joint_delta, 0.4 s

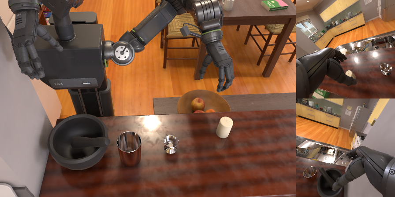R joints 163 7 -109 71 127 -81 84, 416 63 1486, 12 37 -92, 96 -28 1, 81, tips 13 -10 103, 18 89 104, 3 90 105, -11 90 102, -24 88 86. L joints 41 133 -20 106 117 -62 37, 359 487 1341, 21 -15 -97, -84 -53 -10, 64, tips 13 -2 105, 18 -78 106, 3 -80 105, -10 -80 102, -23 -81 89. Torso joints 772. Camera 895 268 1872, -67 4 -74, 5 100 0

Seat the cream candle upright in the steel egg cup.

R500499500499500500500500 L573517335609278582925504t500504499i500499499m500501500r500500500l500500500
